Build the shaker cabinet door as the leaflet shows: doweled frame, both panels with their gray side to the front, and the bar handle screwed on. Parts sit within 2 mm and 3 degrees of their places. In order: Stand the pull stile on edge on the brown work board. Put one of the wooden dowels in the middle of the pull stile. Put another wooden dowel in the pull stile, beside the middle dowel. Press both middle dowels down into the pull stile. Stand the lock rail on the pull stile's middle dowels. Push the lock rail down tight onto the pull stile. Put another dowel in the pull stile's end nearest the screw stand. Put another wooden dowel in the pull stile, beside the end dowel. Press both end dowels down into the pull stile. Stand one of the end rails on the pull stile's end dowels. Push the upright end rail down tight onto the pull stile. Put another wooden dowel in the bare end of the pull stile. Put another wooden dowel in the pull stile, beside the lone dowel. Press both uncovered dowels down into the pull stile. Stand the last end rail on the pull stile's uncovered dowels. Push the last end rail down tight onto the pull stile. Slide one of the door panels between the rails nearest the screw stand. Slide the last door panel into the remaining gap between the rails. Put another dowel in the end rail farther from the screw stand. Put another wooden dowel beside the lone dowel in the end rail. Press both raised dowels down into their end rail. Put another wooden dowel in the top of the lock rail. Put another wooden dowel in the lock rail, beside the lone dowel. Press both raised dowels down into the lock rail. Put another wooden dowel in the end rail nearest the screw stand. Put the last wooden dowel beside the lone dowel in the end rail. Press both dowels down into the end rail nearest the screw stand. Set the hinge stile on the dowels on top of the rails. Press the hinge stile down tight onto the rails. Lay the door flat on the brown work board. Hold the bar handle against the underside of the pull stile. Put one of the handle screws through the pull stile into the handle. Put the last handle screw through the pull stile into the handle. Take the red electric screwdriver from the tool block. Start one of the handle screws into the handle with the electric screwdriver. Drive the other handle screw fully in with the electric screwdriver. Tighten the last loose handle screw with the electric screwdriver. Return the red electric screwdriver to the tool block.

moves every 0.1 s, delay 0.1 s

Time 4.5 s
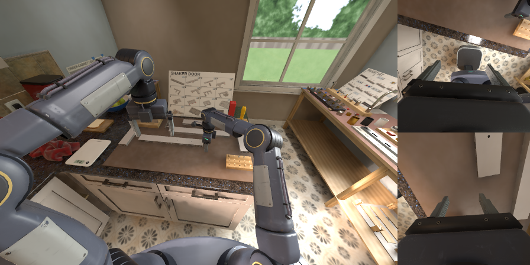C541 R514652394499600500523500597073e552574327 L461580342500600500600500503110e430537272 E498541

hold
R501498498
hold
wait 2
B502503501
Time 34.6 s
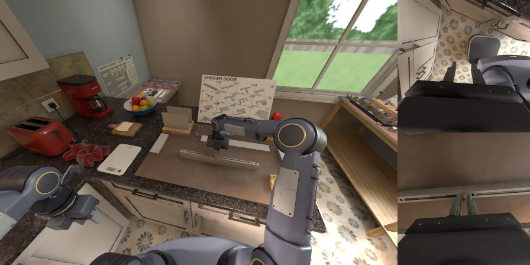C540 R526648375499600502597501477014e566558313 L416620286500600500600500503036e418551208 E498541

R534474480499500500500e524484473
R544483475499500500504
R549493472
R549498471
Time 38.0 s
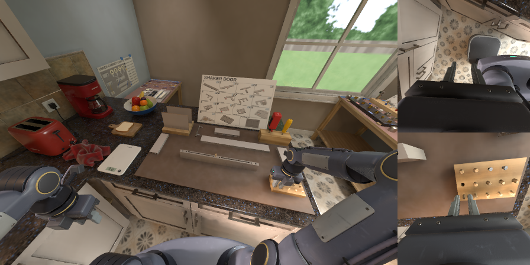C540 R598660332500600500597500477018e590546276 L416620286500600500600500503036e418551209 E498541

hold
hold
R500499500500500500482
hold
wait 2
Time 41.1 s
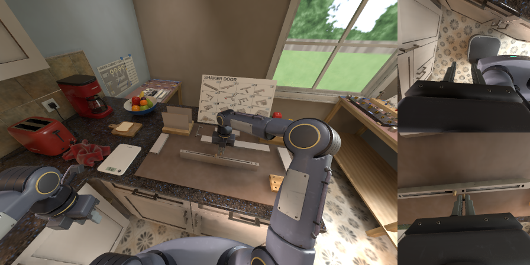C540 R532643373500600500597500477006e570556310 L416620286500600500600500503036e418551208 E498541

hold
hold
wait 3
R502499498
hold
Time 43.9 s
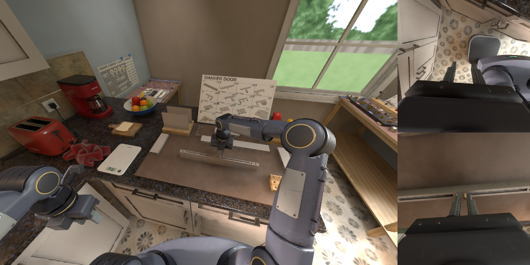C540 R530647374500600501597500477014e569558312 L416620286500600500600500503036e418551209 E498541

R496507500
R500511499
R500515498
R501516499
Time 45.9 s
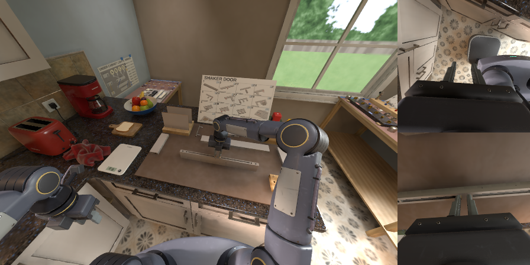C540 R528650375500600502597501477015e568559315 L416620286500600500600500503036e418551209 E498541

hold
hold
hold
R503509497
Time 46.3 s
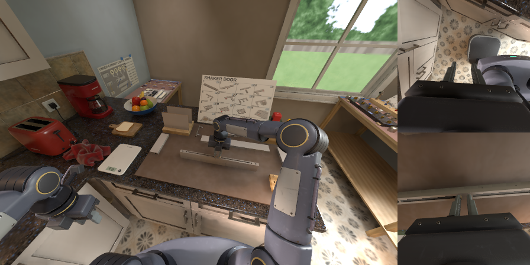C540 R528650375500600502597501477015e568560315 L416620286500600500600500503036e418551209 E498541

R503499497
R502481498
R503464498500501501500
R514461495500506503500
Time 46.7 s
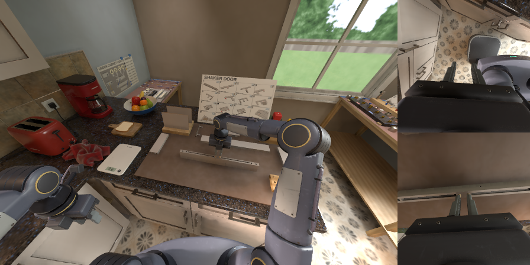C540 R528645374500600500597500477014e568559313 L416620286500600500600500503036e418551208 E498541

R527470492499512505500
R538478491499517507500
R540483490500518508540
R541484490500518508540
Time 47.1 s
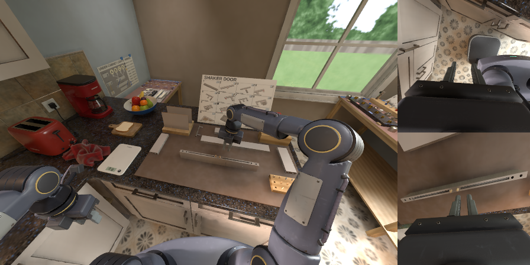C540 R540633371492600500591507459014e574553304 L416620286500600500600500503036e418551209 E498541

R541484490500518508540e522493474
R541484490499518508540
R542484490499519508540
R541483491500519508535
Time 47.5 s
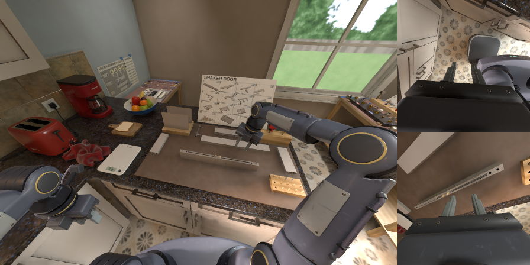C540 R557627367481598504576517437045e583549292 L416620286500600500600500503036e418551209 E498541

R540483491500518507500
R541483491500518507500
R541484491499518508500
R542483491499518508500
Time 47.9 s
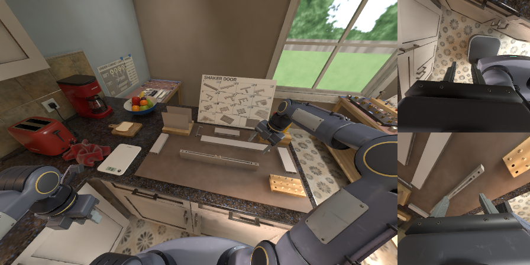C540 R574620364472596510554524420073e586546283 L416620286500600500600500503036e418551209 E498541

R541484491500518508500
R541483491500518508500
R541484491500518507500
R540484492499518507500
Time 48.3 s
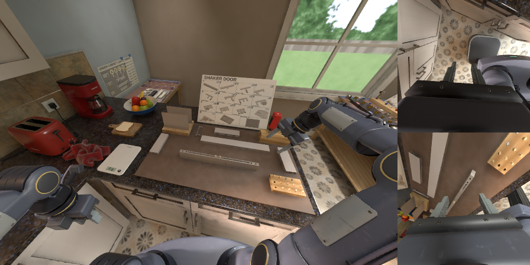C540 R591613360465592518528529408073e588545277 L416620286500600500600500503036e418551209 E498541

R538485492499517507500
R530488494500513506500
R520492496500508504500
R509496498500504501500 L499500499
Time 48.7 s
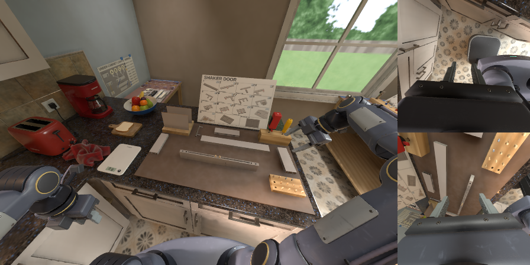C540 R605607357461589526505530405073e590546274 L416620286500600500600500503036e418551209 E498541

hold
hold
R499499499500500500500
hold
B499499505
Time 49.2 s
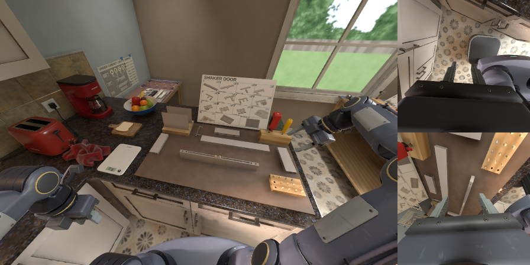C540 R607607357461588526503530405073e591546274 L415620286500600500600500503036e418551209 E498541

B497497513
B494494523
B491491533
B489489542
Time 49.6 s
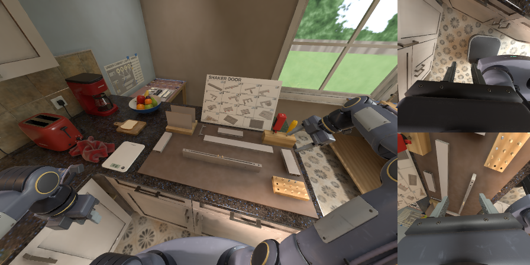C540 R607607357462588526503530405073e591546273 L416620286500600500600500503036e417551210 E498541

B488486550
R500500499 B486484557
B484482566
B482481572
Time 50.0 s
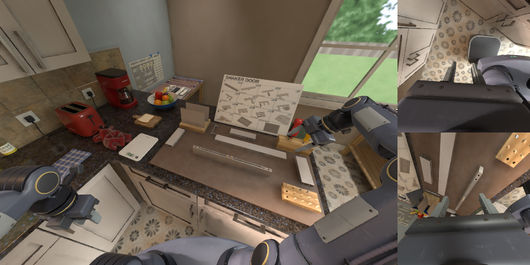C540 R607607357461588526503530404073e591546273 L415620286500600500600500503036e417551211 E498541

B481479577
B480478580
B480477583
B480476586
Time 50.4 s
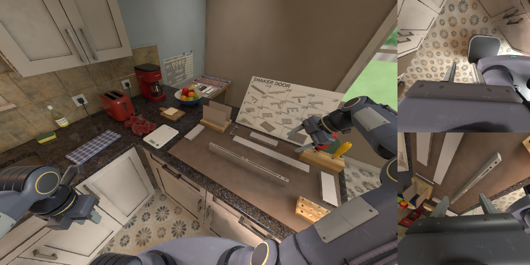C540 R607607357462589526503530404073e591546273 L415620286500600500600500503036e416551213 E498541

B480477584
B480477583
B479477584
B480478580
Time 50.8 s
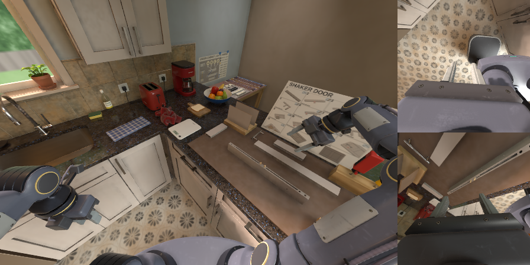C540 R607607357461589526503530405073e591546273 L416620286500600500600500503036e416551212 E498541

B482480574
B484481568
B484482565
B486485556
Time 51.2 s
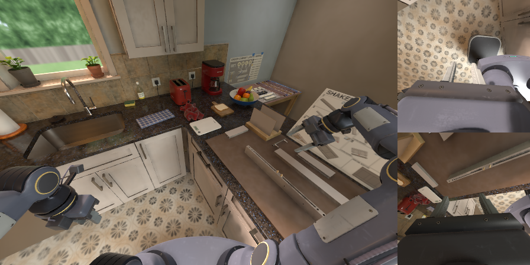C540 R607607357461588526503530405073e591546273 L415620286500600500600500503036e416551211 E498541

B488487547
B490490539
B492492531
B495495521
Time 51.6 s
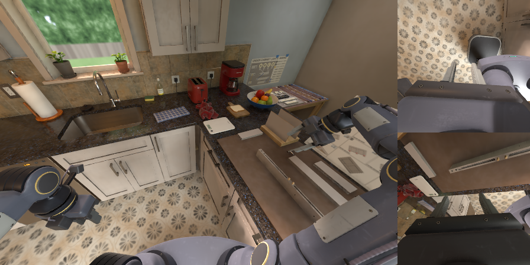C540 R607607357461588526503530405073e590546274 L415620286500600500600500503036e417551210 E498541

B497497511
hold
hold
hold
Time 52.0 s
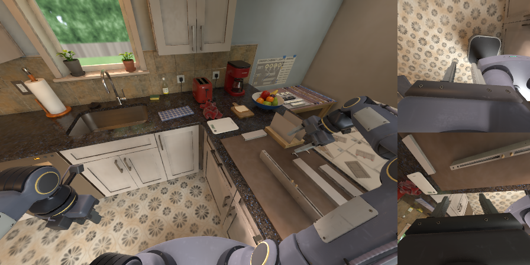C540 R607607357461588526503530405073e590546274 L415620286500600500600500503036e418551209 E498541

E490501
E466503
E432506
E399508
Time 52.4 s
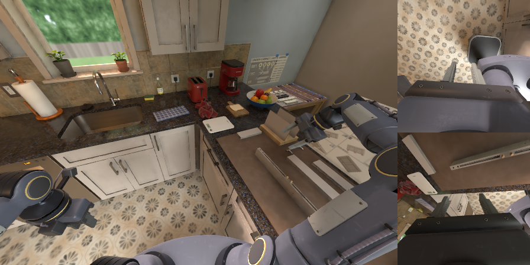C541 R598607364460588524509530405073e587546281 L412620280500600500600500510036e420551203 E494541

E378510
E375510
E391509
E421507
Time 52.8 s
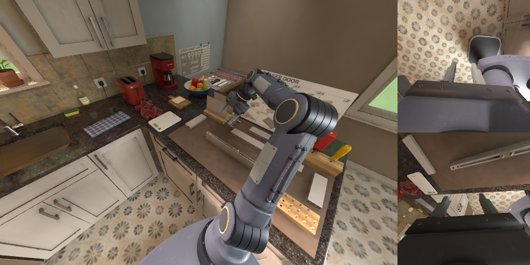C543 R525606395453588502553530420073e554545316 L399619235500600500584500555036e442550170 E466544

hold
hold
hold
hold
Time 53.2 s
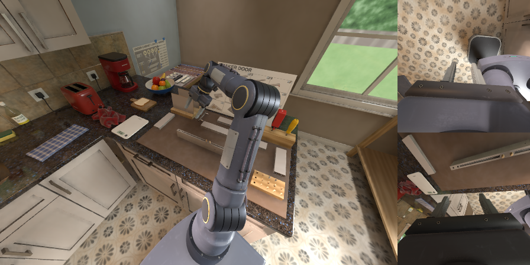C544 R490606397454588492568530433073e536545326 L401619214500600500571500571036e456549160 E454545

hold
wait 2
R506503503499503501500
R512507507498506502500
R522513514497511503500
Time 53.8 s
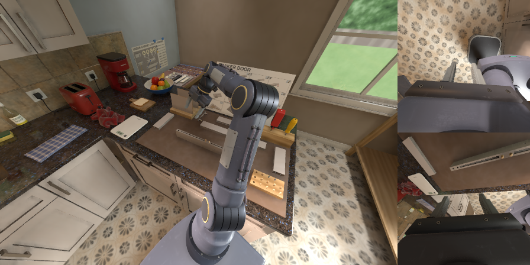C544 R491607398453588493566529431073e536545327 L401619214500600500570500571036e456549159 E454545

R530518520496515504500
R535521523495518505500
R536522523494518506500
R537523524494519506500
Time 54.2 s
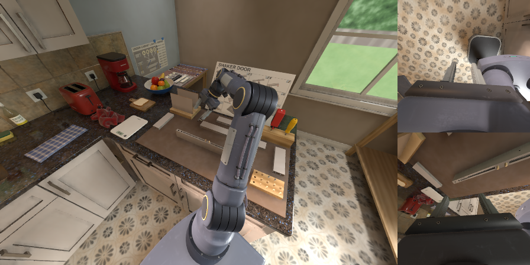C544 R504614406447585498547528417073e538548330 L401619214500600500570500571036e456549159 E454545

R536522524495518505500
R536522524495518505500
R536522524495518505500
R537523525495519505500
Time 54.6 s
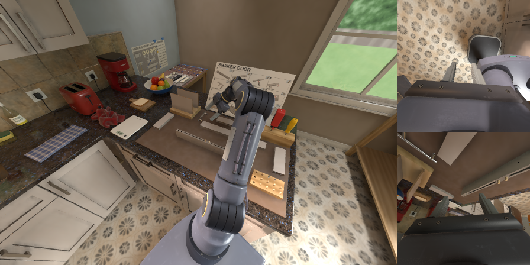C544 R519624417440580506522523405073e542555337 L401619214500600500570500571036e456549159 E454545

R537522525495519505500
R538522525494519506500
R537521524495518506500
R537522524495518505500
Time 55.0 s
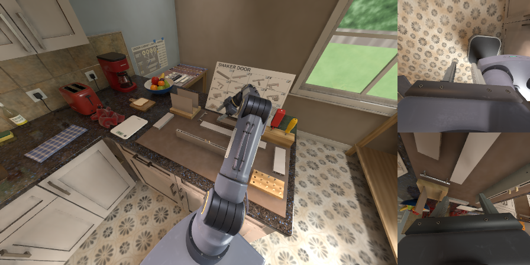C544 R535633427437576516494516401073e548566345 L401619214500600500570500571036e456549159 E454545

R536522524495519505500
R537523525495519505500
R536522524495518505500
R534524522495517505500
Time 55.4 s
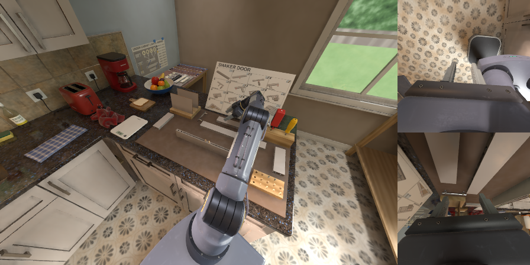C544 R550643438437573527467507406073e554581351 L401619214500600500570500571036e456549159 E454545

R528524518496514504500
R518524511498509502500
R507520504
R500510501
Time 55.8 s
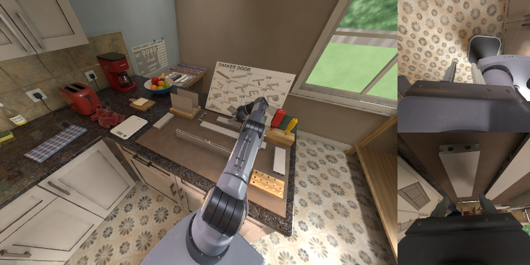C544 R560654444439572533452500412073e559601355 L401619214500600500570500571036e456549159 E454545

hold
hold
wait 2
R498499498
hold
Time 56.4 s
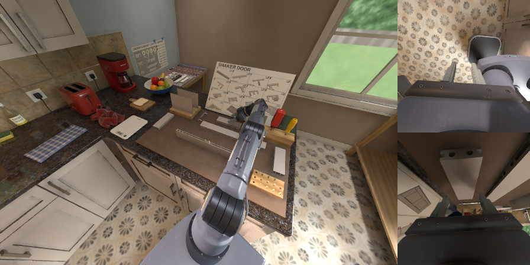C544 R560655444439572534452500412073e559603356 L401619214500600500570500571036e456549159 E454545

hold
hold
R499499499
hold
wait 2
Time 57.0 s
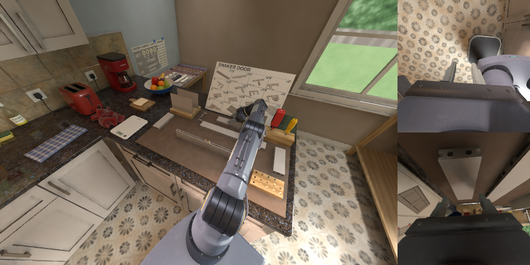C544 R560655444439572534452500412073e559601356 L401619214500600500570500571036e456549159 E454545

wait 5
R499503499500501501500
R498509499
R498514499501501501500
R499515499
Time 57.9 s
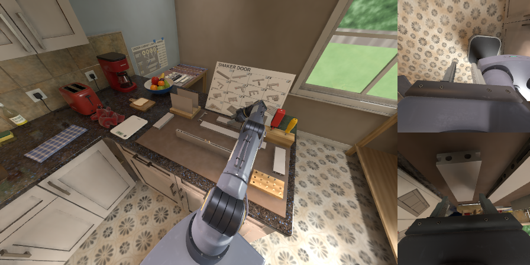C544 R559658444438571534451500413073e559602356 L401619214500600500570500571036e456549159 E454545

R499514498
R500512499
R500506499
hold
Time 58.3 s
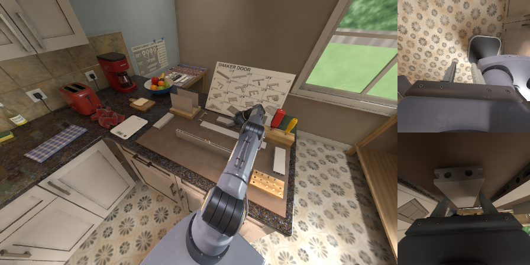C544 R559664444438570535451500413073e560604356 L401619214500600500570500571036e456549159 E454545

hold
R499499499500500500460
R499499499500500500460
R500499499500500500460
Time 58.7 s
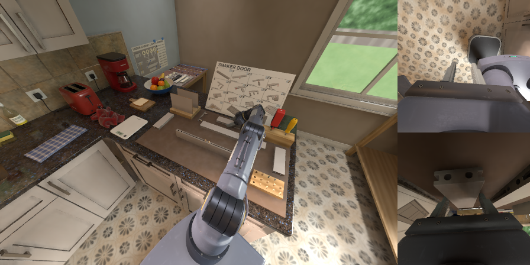C544 R559664444438570535450500413073e560604356 L401619214500600500570500571036e456549159 E454545

R500498499500500500460
R500499499500500500460
R499499499500500500490
R499499499500500500490
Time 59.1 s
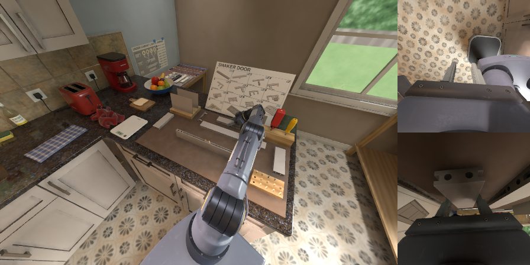C544 R559664444438570535451500413057e560605356 L401619214500600500570500571036e456549159 E454545

R499499499500500500490
hold
hold
hold
hold
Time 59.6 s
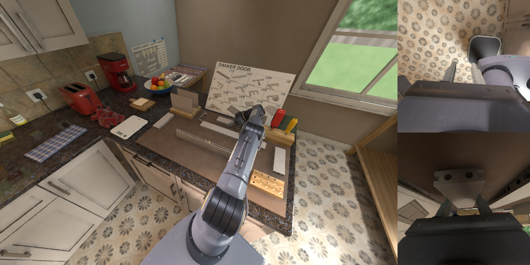C544 R559664444438570535450500413057e560605356 L401619214500600500570500571036e456549159 E454545

hold
hold
hold
R500490499
R500481499
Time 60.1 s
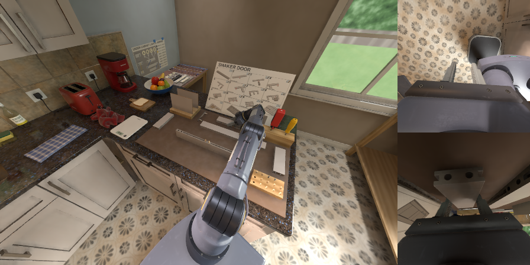C544 R559664444438570535450500413057e560605356 L401619214500600500570500571036e456549159 E454545

R499470498501500499500
R497466496501498498500
R492470491501495493500
R488480485502491488500
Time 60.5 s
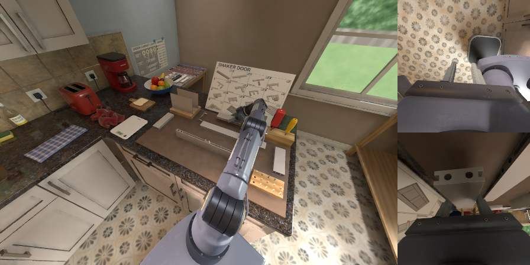C544 R559653443440572535452502412057e559597355 L400619214500600500570500571036e456549159 E454545

R485483480503489485500
R485484478503488485500
R486483478502488485500
R487482479502488485500
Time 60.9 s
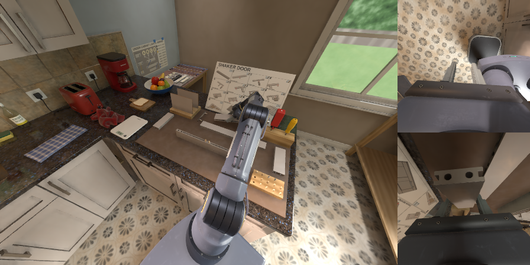C544 R552646436451582529468514406057e552577351 L401619214500600500570500571036e456549159 E454545

R487479479503488484500
R487478479503488484500
R487478479503488484500
R487477478504488484500
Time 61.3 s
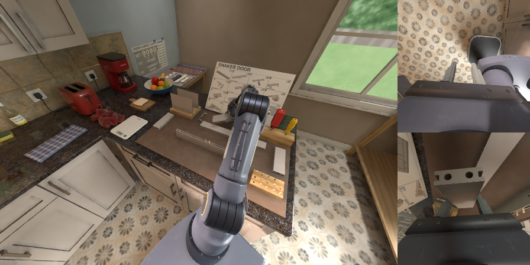C544 R547638428466591525489523403057e544562343 L401619214500600500570500571036e456549159 E454545

R487477478504489485500
R488476478503489485500
R488477479503489484500
R488477480504488484500
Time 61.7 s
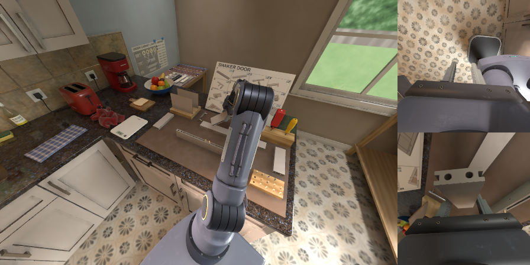C544 R542629419483595526511528404057e538549332 L401619214500600500570500571036e456549159 E454545

R488478479504488485500
R487479479504489485500
R487480479504489485500
R487481479504488485500
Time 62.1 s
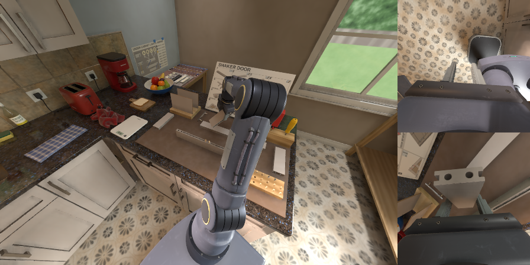C544 R536620411501595530533528410057e535541320 L401619214500600500570500571036e456549159 E454545

R487483480504488485500
R486484480504488485500
R486487480505489485500
R486489480505488485500
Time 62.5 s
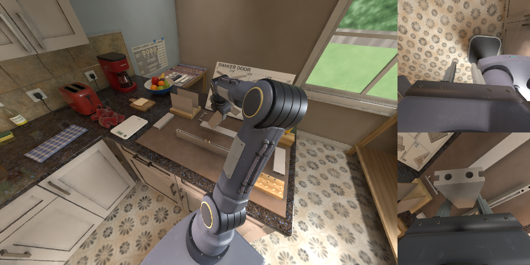C544 R531614403515592537554524419057e537537309 L401619214500600500570500571036e456549159 E454545

R485491481505488485500
R485494481505488485500
R484497482505488485500
R483500481505488485500
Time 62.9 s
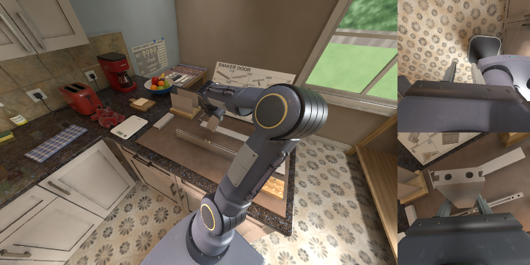C544 R525611395527584547571516431057e540536301 L401619214500600500570500571036e456549160 E454545

R482505482505488485500
R482509483505488486500
R485513486504490489500
R488517489503492492500
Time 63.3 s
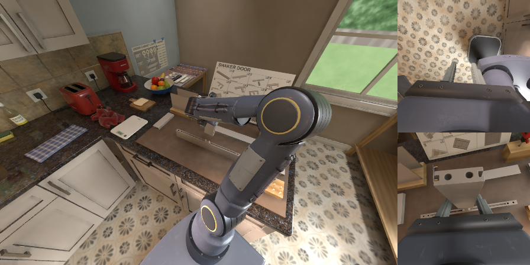C544 R517613388535573559584504446057e542536300 L401619214500600500570500571036e456549160 E454545

R493519494501496495500
R497518497500498498500
R500511499
hold
